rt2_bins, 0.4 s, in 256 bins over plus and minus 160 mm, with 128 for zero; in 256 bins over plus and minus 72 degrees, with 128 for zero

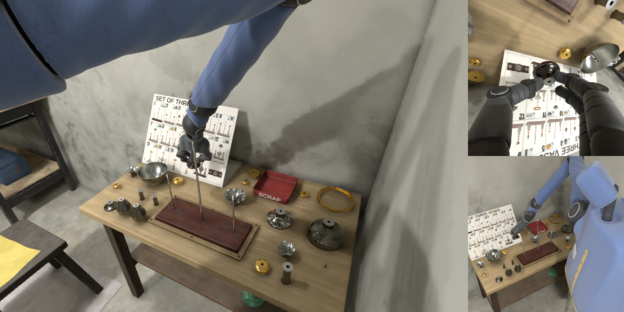R 453 -791 897, 49 -20 -85, 66 72 21, 19, tips 0 -15 174, 15 23 177, -15 29 178. Base. Camera -375 -378 1493, 67 -50 -54, -61 -79 -2

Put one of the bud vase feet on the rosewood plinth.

0 113 169 180 129 127 109 248 128 128 128 128 128 128 128 128 128 128 128 128
